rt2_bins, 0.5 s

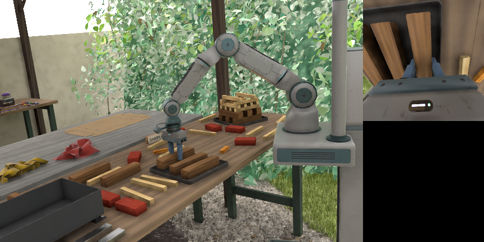R 593 179 46, 0 -1 -100, 88 -47 0, 40. Base. Camera 65 1641 585, 31 -92 -24, -95 -29 -9

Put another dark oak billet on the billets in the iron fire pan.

0 128 128 118 128 128 128 128 128 128 128
